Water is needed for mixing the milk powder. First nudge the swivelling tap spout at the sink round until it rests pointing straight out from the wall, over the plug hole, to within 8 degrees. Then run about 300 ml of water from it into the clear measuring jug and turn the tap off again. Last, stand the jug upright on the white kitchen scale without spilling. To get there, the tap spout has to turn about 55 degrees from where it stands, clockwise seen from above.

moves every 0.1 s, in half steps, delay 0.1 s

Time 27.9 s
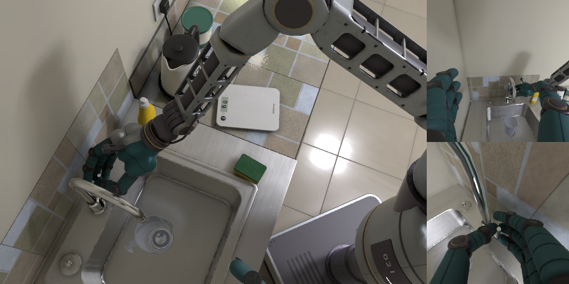C569 R425790331429564470461499592000t500486731i537500730m500513735r463511735e543638373 L503688233414508550550498587202t500620732i537383734m500383734r463383734e638586183

R548512485r500484493
R545514488
R537514489e499510507
R525510498i500499500m500485494r500493498
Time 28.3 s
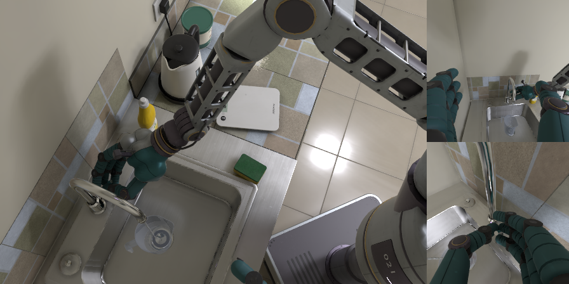C569 R431792328428563471461498592000t500488730i537499730m500515735r463501730e543636369 L504688233414508550550498587202t500620732i537383734m500383734r463383734e639586183

Rm500483493
hold
R513504505
hold
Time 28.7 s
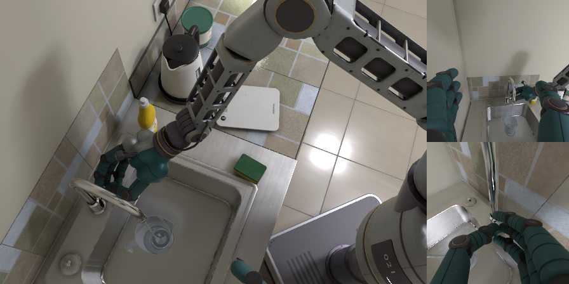C569 R432792328429563470460499592000t500489730i537499730m500515735r463498730e543637370 L503688233414508550550498587202t500620732i537383734m500383734r463383734e638586183

hold
hold
Rt500515494i500499500m500482493
hold
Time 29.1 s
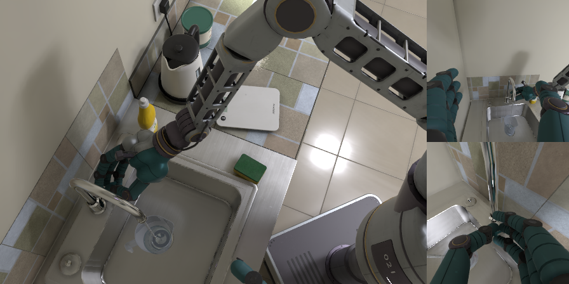C569 R432792328429564470460499592000t500489730i537499730m500515735r463498730e543637370 L503688233414508550550498587202t500620732i537383734m500383734r463383734e638586183

hold
hold
Rt500515493i500499500m500480493r500498500
hold
